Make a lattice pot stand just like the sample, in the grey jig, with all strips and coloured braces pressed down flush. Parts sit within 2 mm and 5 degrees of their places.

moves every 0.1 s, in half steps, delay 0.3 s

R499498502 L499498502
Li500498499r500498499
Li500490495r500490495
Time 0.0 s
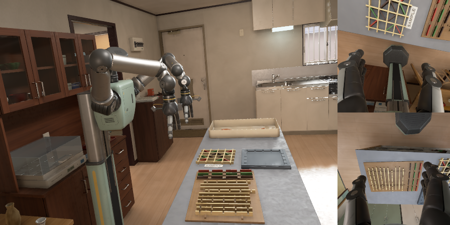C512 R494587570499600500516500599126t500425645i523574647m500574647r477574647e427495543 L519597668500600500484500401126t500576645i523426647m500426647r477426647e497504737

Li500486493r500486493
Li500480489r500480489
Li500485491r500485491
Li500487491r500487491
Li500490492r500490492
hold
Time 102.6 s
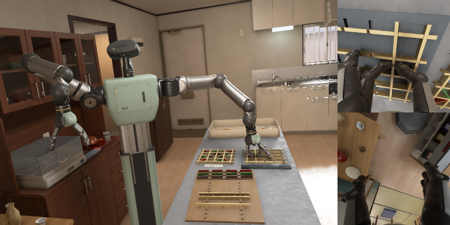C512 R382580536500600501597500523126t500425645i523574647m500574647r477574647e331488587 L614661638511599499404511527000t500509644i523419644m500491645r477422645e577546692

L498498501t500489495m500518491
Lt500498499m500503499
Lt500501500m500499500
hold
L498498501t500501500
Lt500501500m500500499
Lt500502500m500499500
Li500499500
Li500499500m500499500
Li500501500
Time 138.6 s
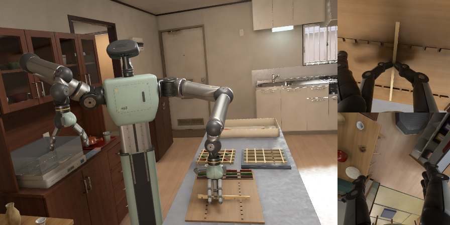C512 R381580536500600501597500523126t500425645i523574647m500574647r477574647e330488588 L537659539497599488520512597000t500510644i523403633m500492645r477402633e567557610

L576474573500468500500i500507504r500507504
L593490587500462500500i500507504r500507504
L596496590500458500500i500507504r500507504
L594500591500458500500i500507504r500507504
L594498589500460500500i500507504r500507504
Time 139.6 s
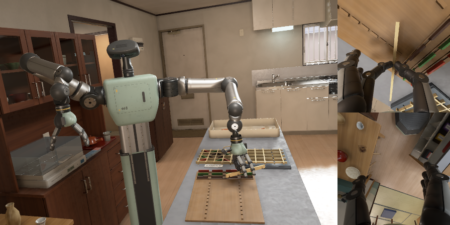C512 R381580536500600501597500523126t500425645i523574647m500574647r477574647e330488588 L579649578504599489459512590000t500510644i523421645m500492645r477420644e583549654

L594498589501460498500
L594498589502460499500
L591498587500460500500
L593496587499460498500
L590498583499460498500
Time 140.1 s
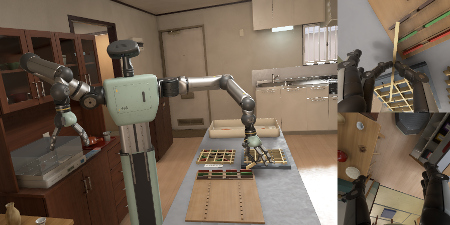C512 R381580536500600501597500523126t500425645i523574647m500574647r477574647e330488588 L606650602508599492428511568000t500510644i523422645m500492645r477421644e582546672

L585498581501462498500
L575498574502468499500
L559504557500474500500
L544512543499480498500
L527516527501488498500
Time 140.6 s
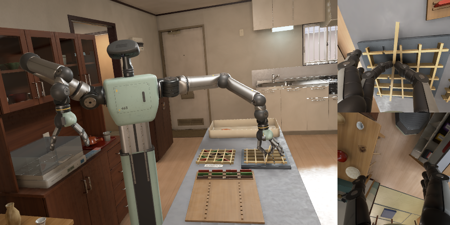C512 R382580536500600501597500523126t500425645i523574647m500574647r477574647e331488588 L631650625510599496408511538000t500510644i523422645m500492645r477421644e581545679

L513516515501494498500
L502510506
hold
hold
hold
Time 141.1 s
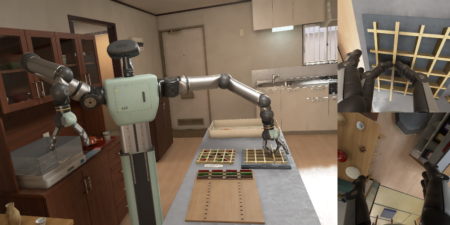C512 R382580536500600501597500523126t500425645i523574647m500574647r477574647e331488588 L638654631511599497405512528000t500510644i523422645m500492645r477421644e582546677

hold
L498498501498500501500
L498496499
L496496499
hold
hold
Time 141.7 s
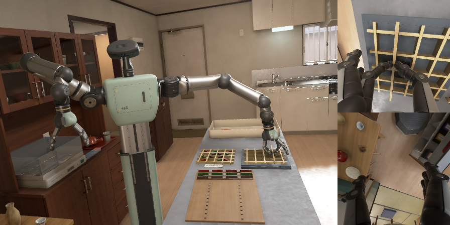C512 R382580536500600501597500523126t500425645i523574647m500574647r477574647e331488588 L638654631511599497405512528000t500510644i523422645m500492645r477421644e581546677

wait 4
L499498502500498500500
L500502500498498501500
L502504499
L501506502
L497504503
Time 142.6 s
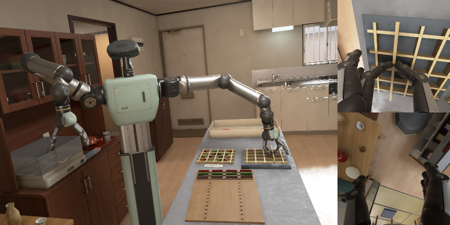C512 R382580536500600501597500523126t500425645i523574647m500574647r477574647e331488588 L638655631511599496404512527000t500510644i523422645m500492645r477421644e582546677

L493502504
hold
L498500501
L500500500
L498502501
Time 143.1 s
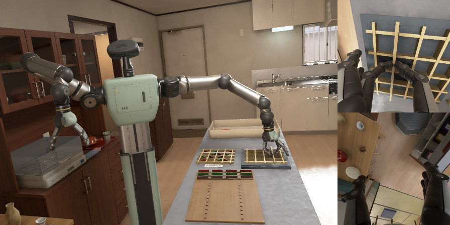C512 R382580536500600501597500523126t500425645i523574647m500574647r477574647e331488588 L638656631511599496404512527000t500510644i523422645m500492645r477421644e582546677

L496502501502500499500
L496504501
L499504502502500499500
L499504502502500499500
L499502502502500499500
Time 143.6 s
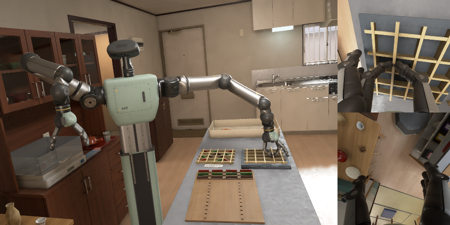C512 R382580536500600501597500523126t500425645i523574647m500574647r477574647e331488588 L638657631511599497404511527000t500510644i523422645m500492645r477421644e582547675

L499500502
L497500505
L497500505
L499500504
L499502502
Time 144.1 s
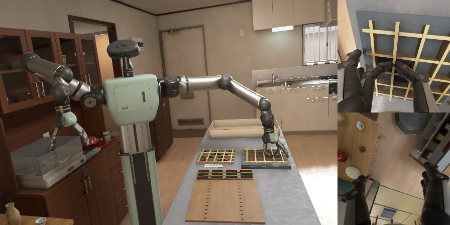C512 R382580536500600501597500523126t500425645i523574647m500574647r477574647e331488588 L638659631511599498404511527000t500510644i523422645m500492645r477421644e582547674

L498504501
L498506501
L498508501
hold
hold
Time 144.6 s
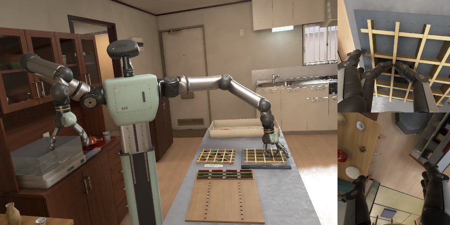C512 R382580536500600501597500523126t500425645i523574647m500574647r477574647e331488588 L638660631511599498404511527000t500510644i523422645m500492645r477421644e582548674

L498498501
hold
hold
hold
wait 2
Lt500491496m500515493
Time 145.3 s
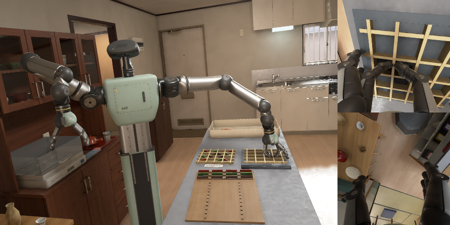C512 R382580536500600501597500523126t500425645i523574647m500574647r477574647e331488588 L638661631511599498404511527000t500510643i523422645m500492645r477421644e582548673

L498496501t500499500m500501500
Lt500501500m500499500
hold
Lt500501499m500500499
Lm500500499
Lt500501500m500499500
Lt500501500m500499500
L497496503
hold
Li500493497m500499500r500493497
Lt500502501i500486492m500498501r500487493
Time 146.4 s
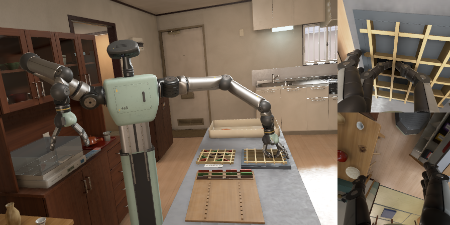C512 R382580536500600501597500523126t500425645i523574647m500574647r477574647e331488588 L638661631511599498404511527006t500512644i523422645m500489646r477421644e582548673

L498498501i500484491r500486492
Lt500502501i500487491m500498501r500487491
Lt500502501i500488491r500488491
Li500495496r500491493
Li500492493r500494495
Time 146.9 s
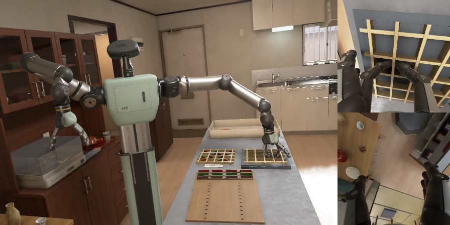C512 R382580536500600501597500523126t500425645i523574647m500574647r477574647e331488588 L638660631511599498404511527009t500514644i523408638m500487646r477409638e582548673

hold
Li500496496
Li500497497r500499499
L497496505i500497497
Li500497498
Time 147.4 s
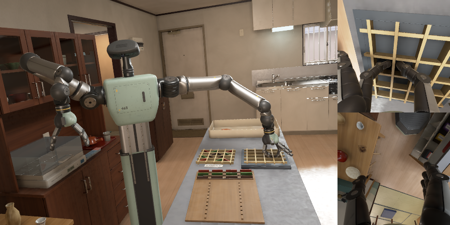C512 R382580536500600501597500523126t500425645i523574647m500574647r477574647e331488588 L638660631511599498404511527011t500515645i523400632m500487647r477398630e582548673

L499498502
Li500497497
hold
L498492501i500499499
L496480501
L493464498500502500500
